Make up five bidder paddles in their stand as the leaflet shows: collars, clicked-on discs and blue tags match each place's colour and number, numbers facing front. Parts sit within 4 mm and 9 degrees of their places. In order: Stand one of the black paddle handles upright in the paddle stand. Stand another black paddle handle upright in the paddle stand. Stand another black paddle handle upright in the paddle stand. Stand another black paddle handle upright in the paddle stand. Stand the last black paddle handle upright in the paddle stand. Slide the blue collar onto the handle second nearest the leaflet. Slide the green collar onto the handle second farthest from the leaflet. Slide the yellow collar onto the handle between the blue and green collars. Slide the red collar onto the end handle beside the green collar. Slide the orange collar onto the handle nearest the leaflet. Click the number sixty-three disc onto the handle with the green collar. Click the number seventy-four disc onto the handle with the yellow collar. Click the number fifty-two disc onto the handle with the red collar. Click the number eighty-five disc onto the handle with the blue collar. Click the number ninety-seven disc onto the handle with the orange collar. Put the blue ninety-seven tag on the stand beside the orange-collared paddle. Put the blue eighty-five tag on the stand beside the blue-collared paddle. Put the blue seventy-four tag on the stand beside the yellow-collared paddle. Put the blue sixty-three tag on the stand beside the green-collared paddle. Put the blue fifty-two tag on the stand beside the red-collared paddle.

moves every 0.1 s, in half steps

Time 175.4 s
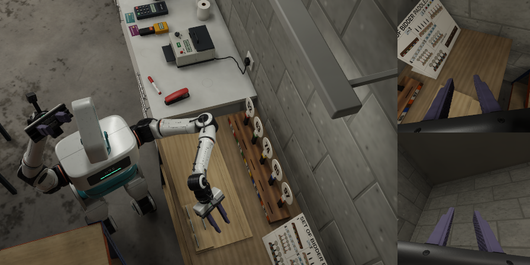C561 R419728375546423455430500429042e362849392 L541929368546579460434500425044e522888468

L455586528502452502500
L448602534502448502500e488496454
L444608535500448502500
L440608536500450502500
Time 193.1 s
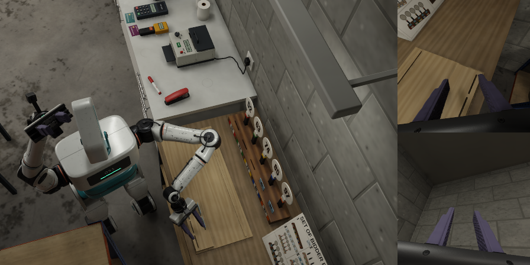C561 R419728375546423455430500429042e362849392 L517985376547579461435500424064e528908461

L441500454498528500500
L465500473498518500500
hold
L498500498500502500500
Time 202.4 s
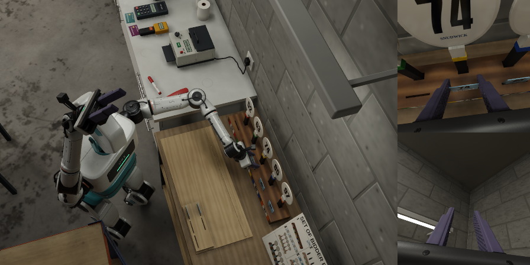C561 R455728395562423482472500404042e396849383 L593990473556581517530500405058e512917521

L507516503
L502518502
L500520500
L500520500
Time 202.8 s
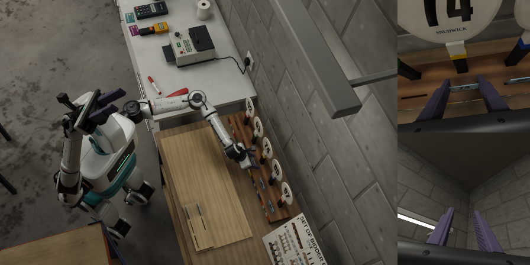C561 R455728395562423482472500404042e396849383 L593994474556581518530500405058e512919520

L500514500
hold
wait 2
L500500500500498500517
hold
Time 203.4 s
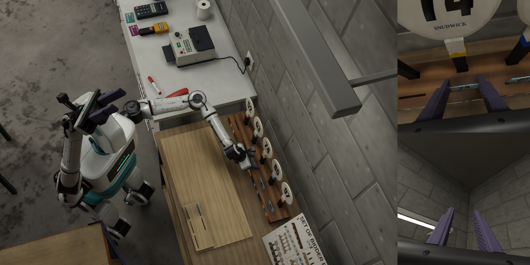C561 R455728395562423482472500404042e396849383 L593995474556581518530500405058e512920519

hold
hold
hold
hold
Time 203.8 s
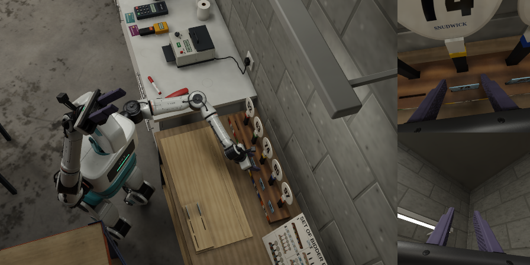C561 R455728395562423482472500404042e396849383 L593995474556581518531500405075e512920519

L496488499
L489468496
L475454489
L458452475e495468505
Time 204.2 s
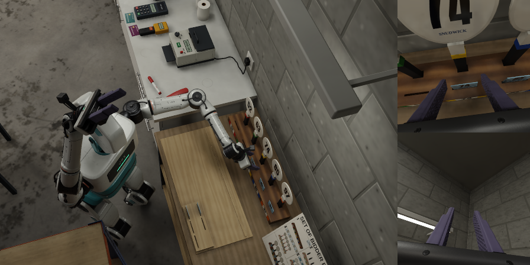C561 R455728395562423482472500404042e396849383 L590989472556581518531499405075e512917521

L437466455
L414488435
L401502423
L396504418
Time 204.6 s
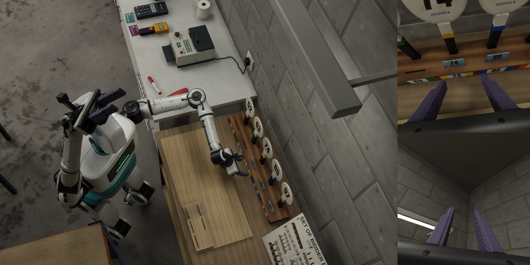C561 R454728395562423482472500404042e396849384 L573985459556581518531499405075e512913517

L394506419e507490439
L394506417
L396504417
L396506418
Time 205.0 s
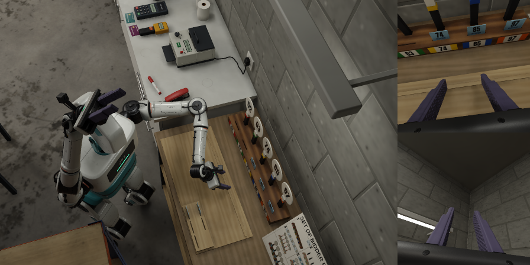C561 R454728394562423482471500404042e396849383 L550986441556581518531499405075e513912502

L396506418
L394504417e484500401
L394504419
L396504418
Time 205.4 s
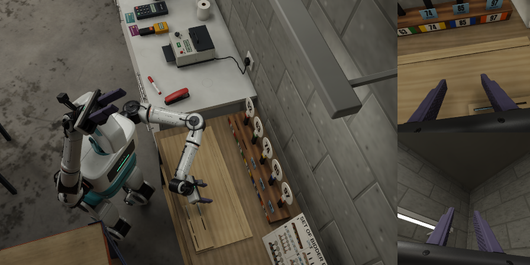C561 R455728394562423482471500404042e396849383 L529987426556581518531500405075e510913481

L399504422e462508400
L406504428e453490406
L424502441500500500500e455488424
L447502456e466498448
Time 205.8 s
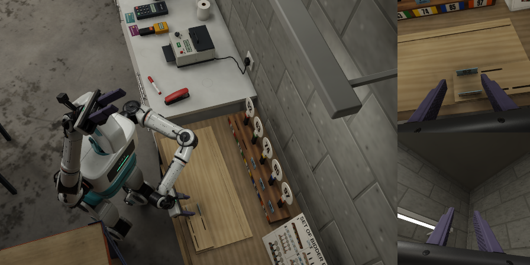C561 R454728394562423482471500404042e396849383 L506988408556581519531500405075e500913461

L470502474e479500470
Le491500488
hold
hold
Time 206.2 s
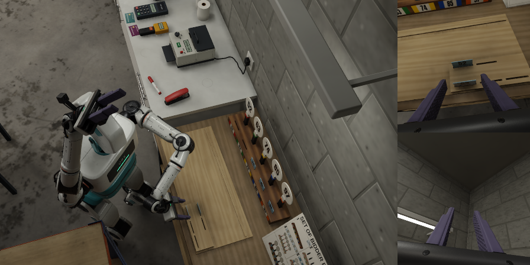C561 R455728394562423482471500404042e396849383 L503988405556581519531500405075e498913457

hold
hold
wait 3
L516514507
L529528510
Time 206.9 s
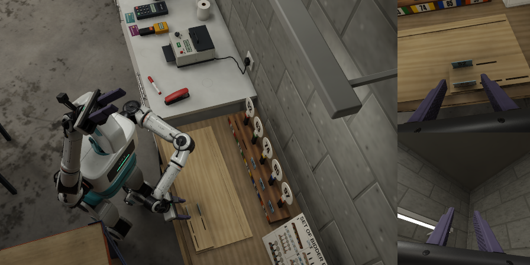C561 R454728394562423482472500404042e396849383 L504989405556581518531500405075e498913457

L524538509
L515542505
L507542503
L502534500500500500460
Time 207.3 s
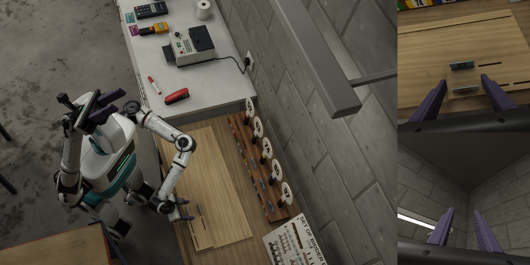C561 R454728394562423482472500404042e396849383 L508998407556581519531500405075e500918459

L498522500500500500460
L500508500500500500460
hold
L500498500500500500460
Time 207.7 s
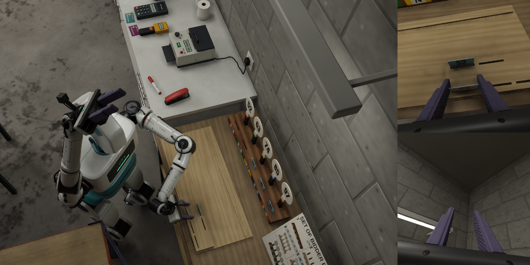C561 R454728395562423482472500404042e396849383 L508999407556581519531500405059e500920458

L498498500500500500490
L500496500500500500490
L500480498500500500490
L502460502
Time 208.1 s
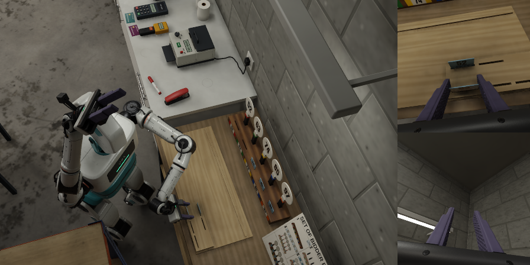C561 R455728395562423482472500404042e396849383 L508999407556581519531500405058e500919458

L515448521
L532444544
L552450568
L564458586e538458596
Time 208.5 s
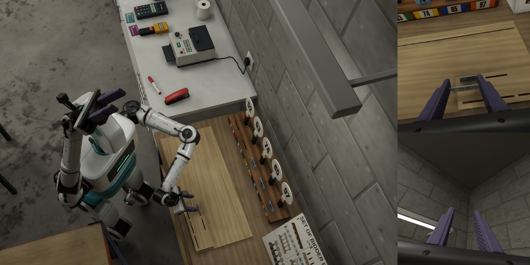C561 R454728394562423482472500404042e396849383 L514987416556581518531500405058e505911469

L573470597
L575480600
L576488604
L576494602500500500500
